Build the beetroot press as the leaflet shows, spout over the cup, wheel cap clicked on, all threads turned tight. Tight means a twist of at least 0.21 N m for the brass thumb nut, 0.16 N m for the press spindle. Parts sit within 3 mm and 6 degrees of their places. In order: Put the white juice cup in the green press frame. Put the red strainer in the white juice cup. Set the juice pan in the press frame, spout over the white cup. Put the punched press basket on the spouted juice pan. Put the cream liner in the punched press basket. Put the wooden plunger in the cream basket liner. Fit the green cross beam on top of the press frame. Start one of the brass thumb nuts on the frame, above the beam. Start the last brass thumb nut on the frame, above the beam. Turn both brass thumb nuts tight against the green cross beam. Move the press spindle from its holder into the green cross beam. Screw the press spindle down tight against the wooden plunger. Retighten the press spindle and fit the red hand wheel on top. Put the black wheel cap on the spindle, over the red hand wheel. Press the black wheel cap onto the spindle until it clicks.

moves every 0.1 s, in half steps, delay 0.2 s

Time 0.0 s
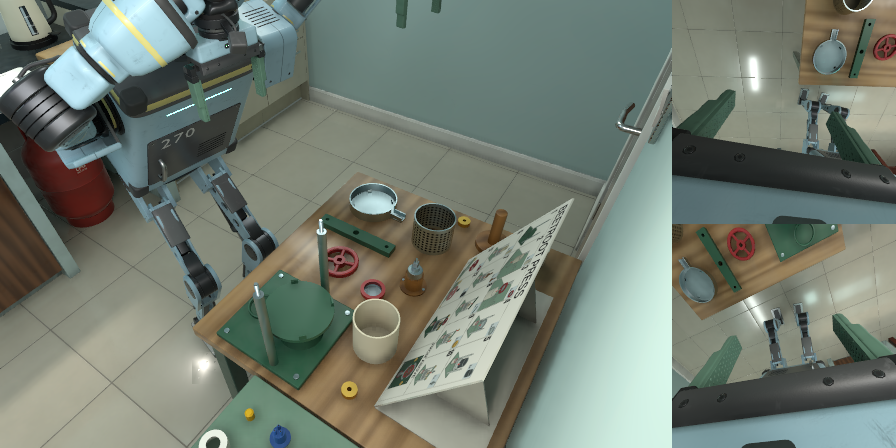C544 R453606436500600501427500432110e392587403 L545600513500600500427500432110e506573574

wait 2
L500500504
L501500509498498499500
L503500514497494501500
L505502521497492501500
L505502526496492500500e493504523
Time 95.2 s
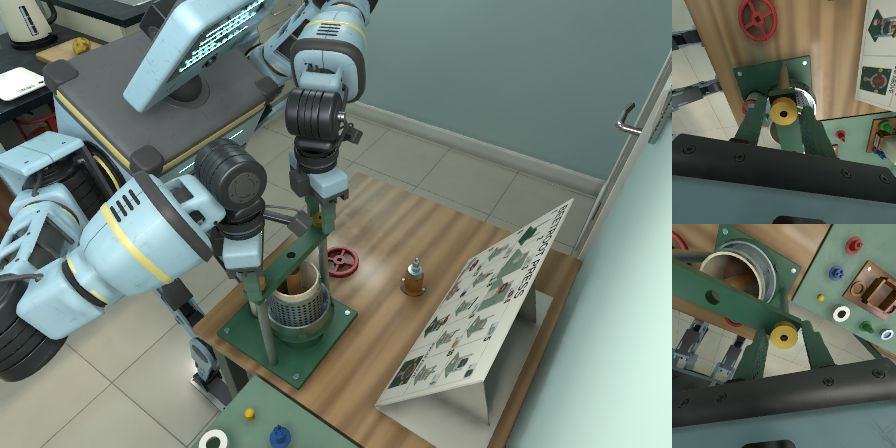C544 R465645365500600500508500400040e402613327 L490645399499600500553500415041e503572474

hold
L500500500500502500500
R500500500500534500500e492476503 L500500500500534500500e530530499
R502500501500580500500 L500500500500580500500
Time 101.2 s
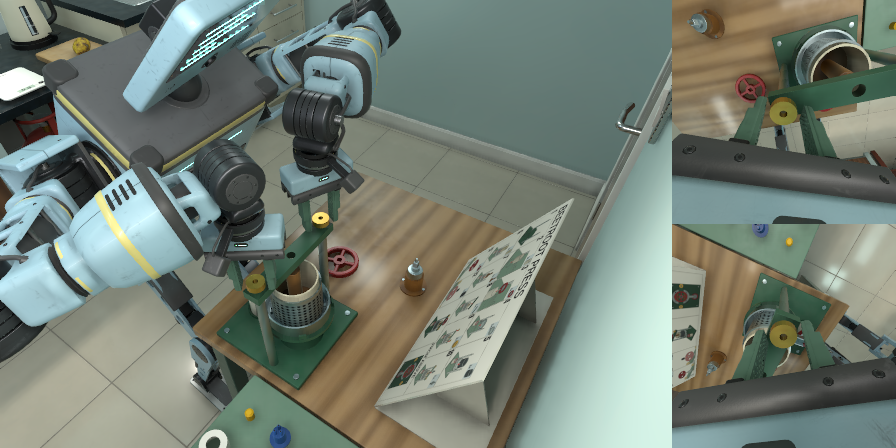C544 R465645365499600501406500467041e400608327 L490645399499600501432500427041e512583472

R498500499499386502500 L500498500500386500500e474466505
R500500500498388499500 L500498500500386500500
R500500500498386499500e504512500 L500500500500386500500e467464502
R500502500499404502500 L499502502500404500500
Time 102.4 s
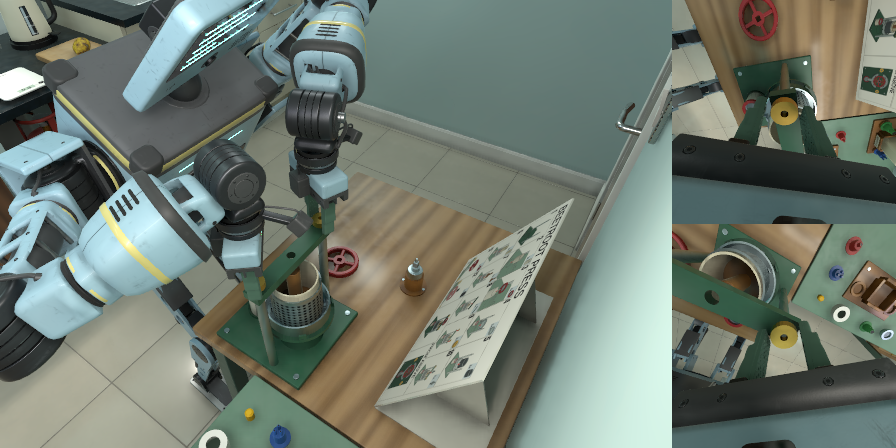C544 R465645365500600500508500400029e402613326 L490645399498600500553501415029e503572473

hold
hold
R502500501500518500500e495480502 L500502500500520500500e517516500
R502500501500564500500e490466505 L500502500500564500500e555558497
R502500501502600501500 L500500500500598500500
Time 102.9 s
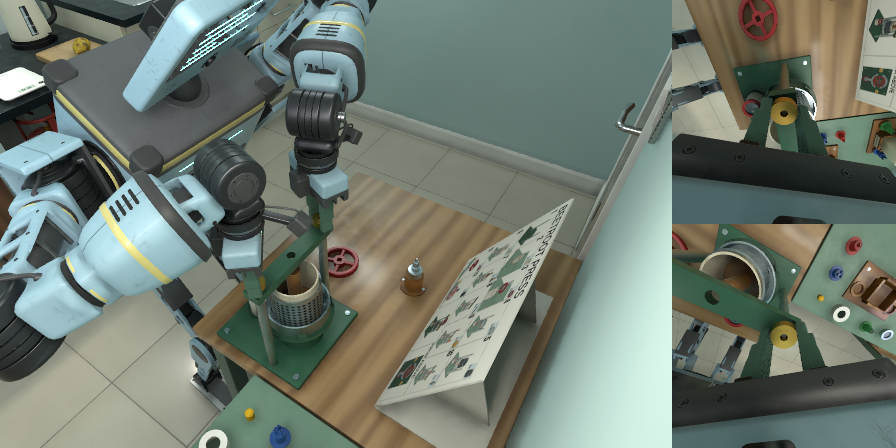C544 R465645365500600500503500400029e401611327 L490645399499600500548501412029e504573474

R500500500502612501500e492480503 L500500500499612502500
R500500500500614500500 L500500500500614500500
R500500500500614500500 L500500500500614500500
R500500500501614498500e490484503 L500500500500614500500
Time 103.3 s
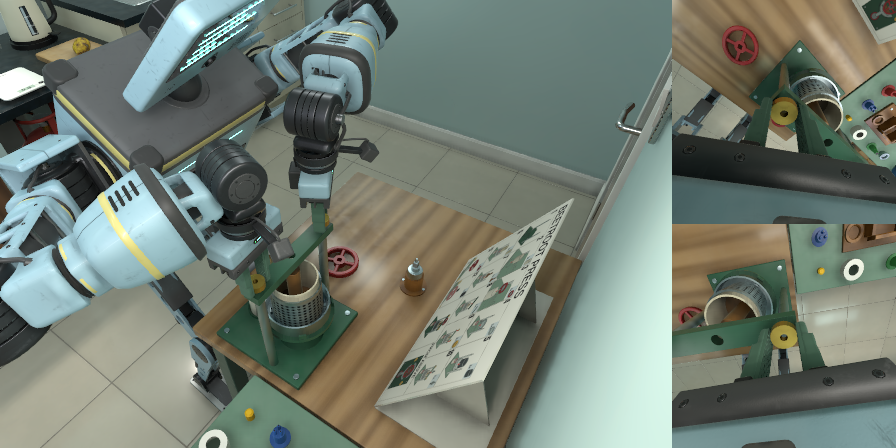C544 R465645365499600500423500437029e400606328 L490645399499600500461500408029e513585472

R500500500501614498500 L501500498500614500500
R500500500501612498500e490480505 L501500498500612500500e513526494
R500500500501608498500 L501500498500608500500
R500500500501606498500 L501502498500606500500e508522495
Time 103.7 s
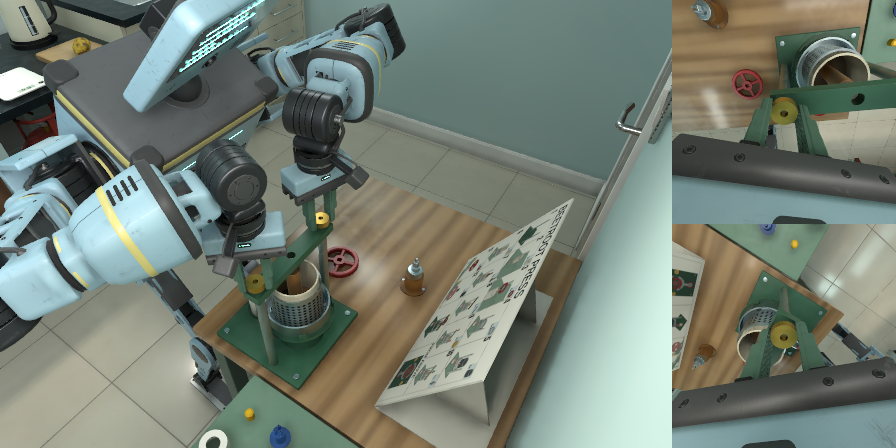C544 R465645365500600501401499517029e398602328 L490645399499600500405499469029e517592471

R499500502500608500500 L501502498500608500500
R499500502503612499500 L501502498500612500500
R499500502503612499500 L500502500500614500500e507520494
R499500502500612500500 L498502499500614500500
